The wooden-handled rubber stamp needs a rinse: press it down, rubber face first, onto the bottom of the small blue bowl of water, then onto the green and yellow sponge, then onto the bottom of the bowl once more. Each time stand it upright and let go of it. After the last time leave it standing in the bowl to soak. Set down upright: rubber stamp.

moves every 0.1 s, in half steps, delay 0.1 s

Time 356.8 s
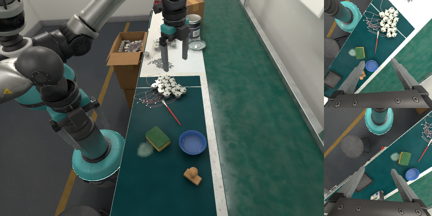C550 R444603312501600501574499567080e380554293 L504596377500600500574500567080e467545433

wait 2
L503500505500498500500
L509502510498496499500
L514502517496492499500
L518504524495490497500e495508522
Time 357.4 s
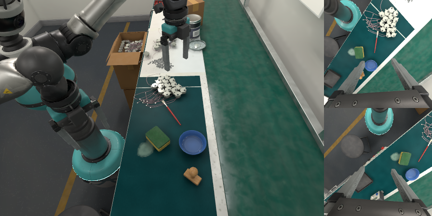C550 R444603312501600501574499567080e380554293 L505596378500600499573500568080e467546434

L522506530493488498500e494510526
L525508535491486498500e493516532
L528514541491484498500e494524536
L529520543489482498500e493528539
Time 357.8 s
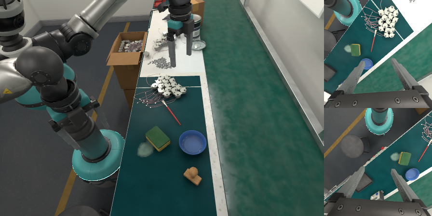C550 R444603312501600501574499567080e380554293 L510598385502600493566504575080e466548440

L529526544487482499500e495534538
L529532543487482499500e495540538
L528540539488482501500e496546536
L526548531486482501500e501552531
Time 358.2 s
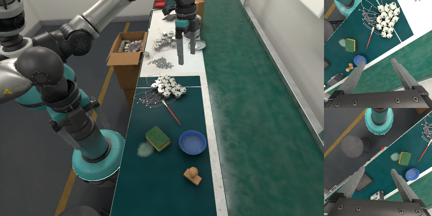C550 R444603312501600501574499567080e380554293 L517604395504599484555511583080e465556448

L524558523486484503500e502558526
L521564511486488503500
L518568496486490503500e505564513
L514570480486492503500e511570504
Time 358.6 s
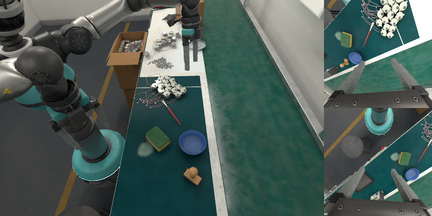C550 R444603312501600501574499567080e380554293 L522616399504596474545522587080e466568454

L510572463486496503500e515566494
L507570443486500503500e520564479
L503564427488504503500e524562470
L499554412490508500500e525556459
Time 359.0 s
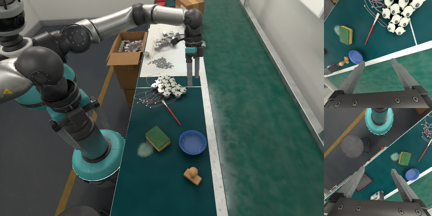C550 R444603312501600501574499567080e380554293 L524632389502593464542532585080e469583452

L496544398491512498500e525546451
L494534388492514494500e529532442
L490520381494516491500e528522436
L487508378495518489500e526516430
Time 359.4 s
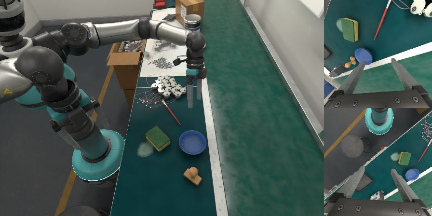C550 R444603312501600500574499567080e380554293 L523641367501591458551536578080e475593441

L483500377497518486500e526506426
L480498381501514487500e521496425
L474500391505506488500e519488424
L475500403508500490500e515480424
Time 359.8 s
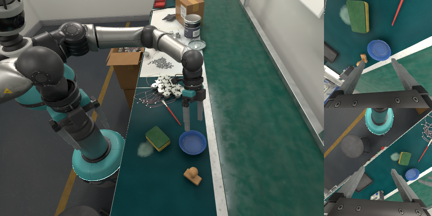C550 R444603312501600500574499567080e380554293 L519641341503590457562532572080e480595425

L477494413507498488500e510476430
L481488420506498484500e507472433
L483484430506498482500e503466442
L489478439506498480500e500464447
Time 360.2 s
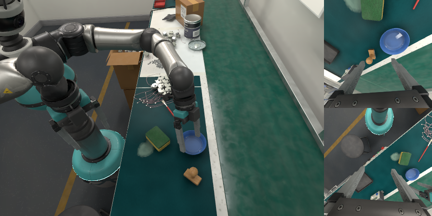C550 R444603312501600500574499567080e380554293 L514640322513592463564521574080e483590409

L494476448504498481500e499462453
L495474454504498481500e494464458
L499474461504498483500e493466461
L501476469502498483500e493468469
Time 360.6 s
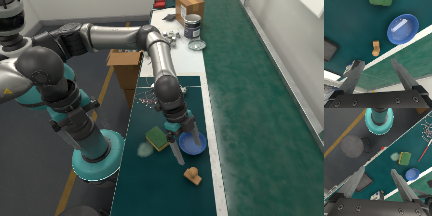C550 R444603312501600500574499567080e380554293 L512635311526590466565509576080e482582398

L502476475501498485500e493472479
L504478481501498487500e493474479
L503484485500498490500e495482487
L502490489500500492500e496490493
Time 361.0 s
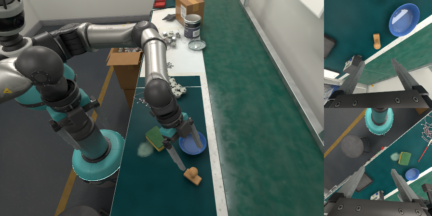C550 R444603312501600500574499567080e380554293 L513630306536588468564502577080e481575392

L501494496e498494492
hold
hold
L500504500500500500489
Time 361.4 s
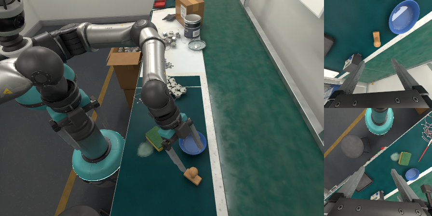C550 R444603312501600501574499567080e380554293 L513629305538587468564500577080e480574391

L498520500
L498540500
L502556500
L505562497
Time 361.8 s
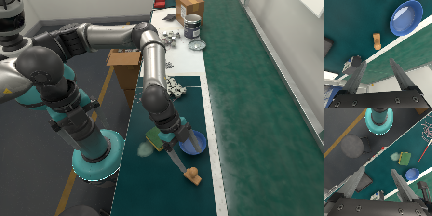C550 R444603312501600500574499567080e380554293 L513635305538587468564500577069e480576391

L505556495
L507544494
L505526497
L503512497
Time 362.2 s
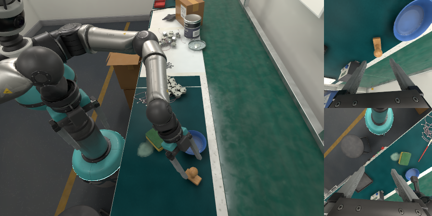C550 R444603312501600500574499567080e380554293 L514646304538587468564500577069e480582389

L500504500
hold
hold
hold
L505526497
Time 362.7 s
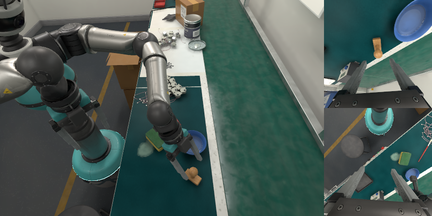C550 R444603312501600500574499567080e380554293 L514647304538587468564500577069e480583388

L510552491e494518483
L510560491
L508550492
L505532495
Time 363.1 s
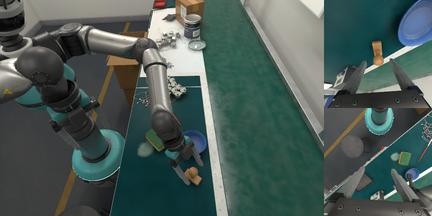C550 R444603312501600500574499567080e380554293 L516657303538587468564500577069e479586385

L503514497
hold
hold
L500500500
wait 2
L502502500500500500485
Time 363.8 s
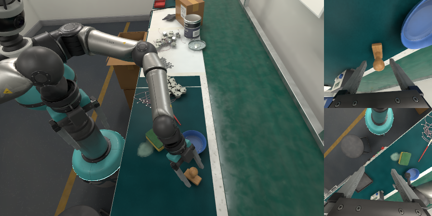C550 R444603312501600500574499567080e380554293 L517660302538587468564500577069e478589384

L504502499500500500460
L502502500500500500460
L500500500500500500460
L500500500500500500460
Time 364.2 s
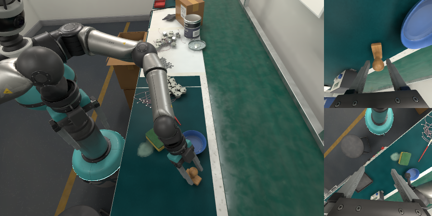C550 R444603312501600500574499567080e380554293 L517660302538587468564500577044e478589384

L500500500500500500461
hold
L500496500
L500474500
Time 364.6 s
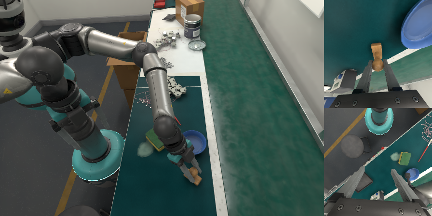C550 R444603312501600500574499567080e380554293 L517660302538587468564500577029e478589384

L501446506
L502428526
L506424550
L508448576
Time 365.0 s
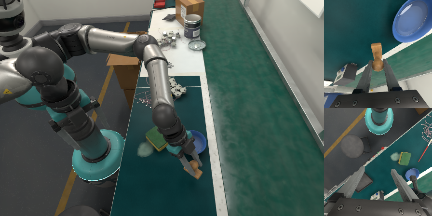C550 R444603312501600501574499567080e380554293 L518648306539586468564500577029e480585388

L511478596e514482602
L511498604e508492603
L509508597500500502500e501500592
L507522572e497506566
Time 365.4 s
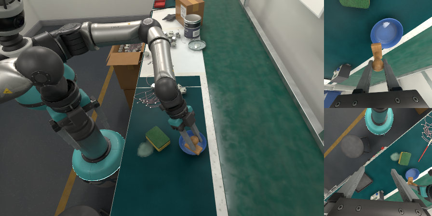C550 R444603312501600501574499567080e380554293 L520643326539586468564500577029e483580408

L505530546
L503524522
L501512506
L500504500
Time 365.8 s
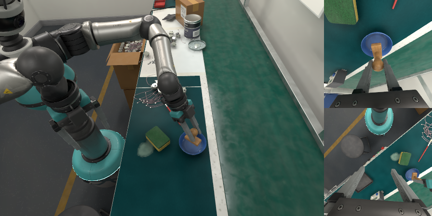C550 R444603312501600501574499567080e380554293 L521648335538586468564500577029e482582418

L500502500
hold
hold
L498522500
L498544499
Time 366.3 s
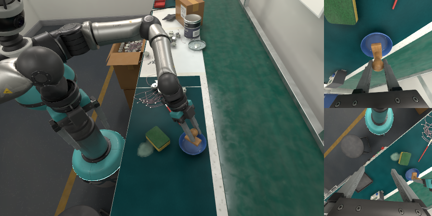C550 R444603312501600500574499567080e380554293 L521649335538587468564500577029e482582418

L500548498
L500538498
L500526500
L500516500
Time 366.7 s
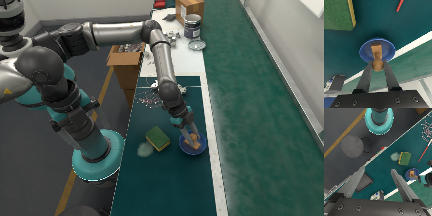C550 R444603312501600500574499567080e380554293 L520658334538587468564500577029e483586416

L499514502
hold
hold
L499508502
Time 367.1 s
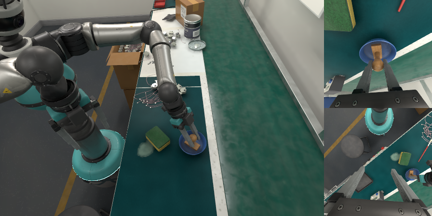C550 R444603312501600500574499567080e380554293 L521658334539586467564500577029e483586416

L499502502502500501540
L499502502500500502540
L502498500500500500540
L500498500500500500535
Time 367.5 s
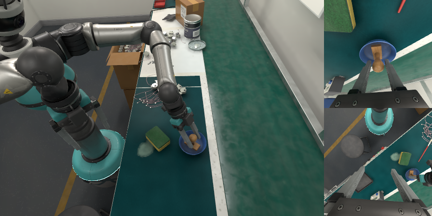C550 R444603312501600501574499567080e380554293 L520659334538587468564500577044e483586416

hold
hold
hold
hold
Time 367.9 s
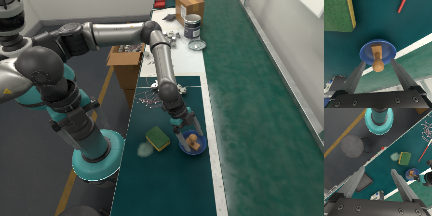C550 R444603312501600500574499567080e380554293 L520658334538587468564500577079e483586416

hold
hold
L500500502500500500460
L500500502500500500460
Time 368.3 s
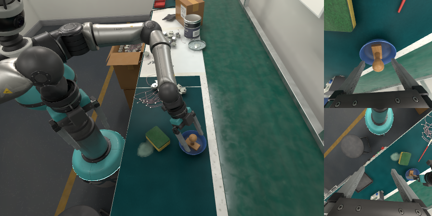C550 R444603312501600500574499567080e380554293 L520658334538587468564500577079e483586416

L500500500500500500460
L500500498500500500460
L500500500500500500460
L500502500500500500460
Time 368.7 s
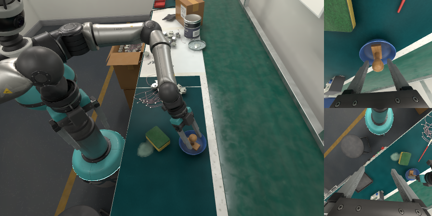C550 R444603312501600500574499567080e380554293 L520658334538587468564500577050e483586416

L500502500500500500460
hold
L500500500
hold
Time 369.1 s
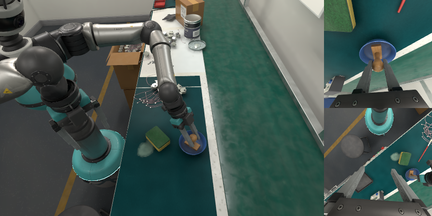C550 R444603312501600500574499567080e380554293 L520658334538587468564500577029e483586416

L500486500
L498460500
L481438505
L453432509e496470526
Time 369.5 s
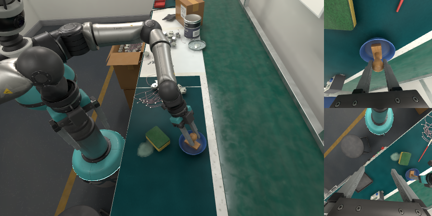C550 R444603312501600501574499567080e380554293 L520655335538587468564500577029e482585417

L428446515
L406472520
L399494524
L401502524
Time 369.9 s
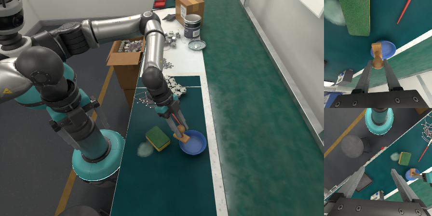C550 R444603312501600501574499567080e380554293 L506644338539586468564500577032e481581424

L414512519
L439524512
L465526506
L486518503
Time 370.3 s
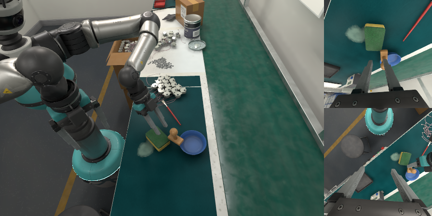C550 R444603312501600501574499567080e380554293 L488646342539586468564500577032e481582426

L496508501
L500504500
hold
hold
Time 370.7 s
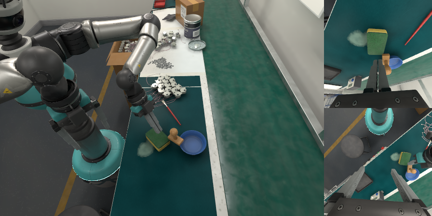C550 R444603312501600500574499567080e380554293 L486648342538587468564500577000e481583425

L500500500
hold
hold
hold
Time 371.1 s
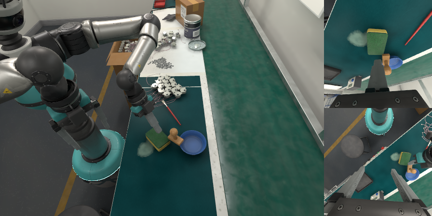C550 R444603312501600500574499567080e380554293 L486648342538587468564500577000e481583425

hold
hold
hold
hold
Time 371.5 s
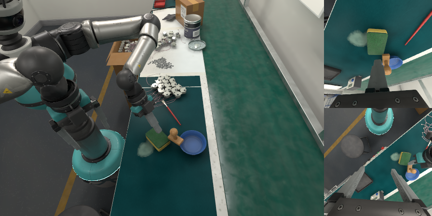C550 R444603312501600500574499567080e380554293 L486648342538587468564500577000e481583425

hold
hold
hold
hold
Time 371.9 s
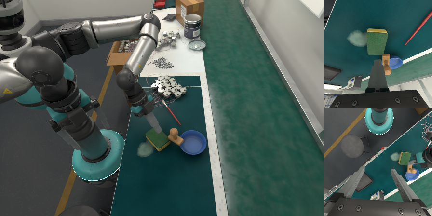C550 R444603312501600500574499567080e380554293 L486648342538587468564500577000e481583425

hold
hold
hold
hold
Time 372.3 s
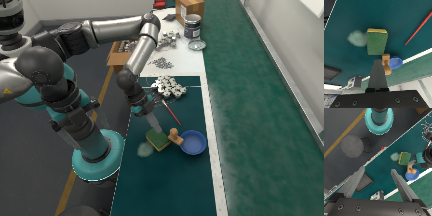C550 R444603312501600500574499567080e380554293 L486648342538587468564500577000e481583425

L510500506500500498540
L519502512500500498540
L526502512498500499540
L529502508498500499540
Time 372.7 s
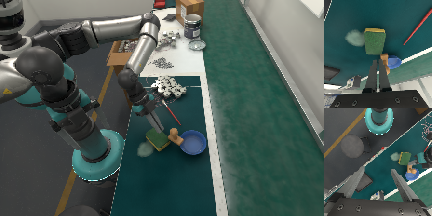C550 R444603312501600500574499567080e380554293 L488648343539586468564500577009e481583427

L529504499497500497540
L528506495497500497540
L524506490497500497532
L525506486497500497500
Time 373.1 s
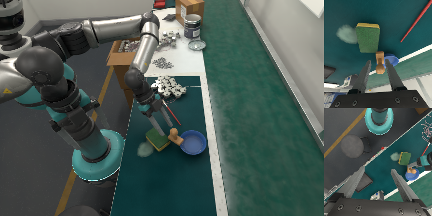C550 R444603312501600501574499567080e380554293 L494649344541585466564500577045e480584429

L522506482497500497500
L522504482497500497500
L522504480497500497500
L521506483
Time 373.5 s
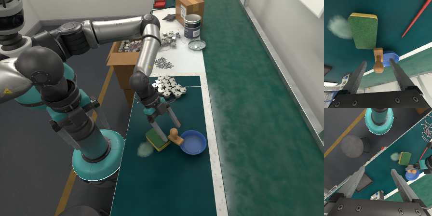C550 R444603312501600500574499567080e380554293 L499650340543583464564500577068e481585427

L515504486500502498500
L508502492
L503500497500500498500
hold
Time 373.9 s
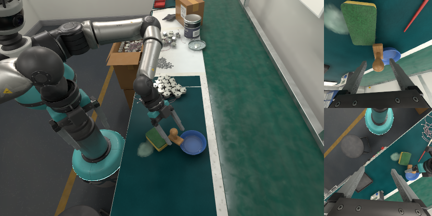C550 R444603312501600500574499567080e380554293 L503651337543582463565500576068e481585424

hold
L500500500500500500460
L500500500500500500460
L500500500500500500460
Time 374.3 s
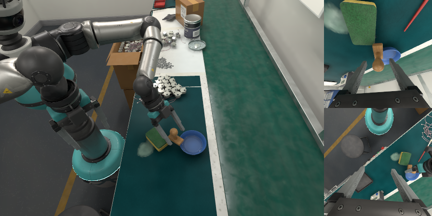C550 R444603312501600500574499567080e380554293 L503651337544582463564500577063e481586424

L500500500500500500460
L500500500500500500460
L500500500500500500464
hold
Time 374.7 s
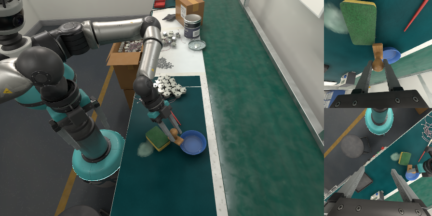C550 R444603312501600500574499567080e380554293 L503651337544582463564500577030e481586424

hold
L499498502
L495482503
L486464503
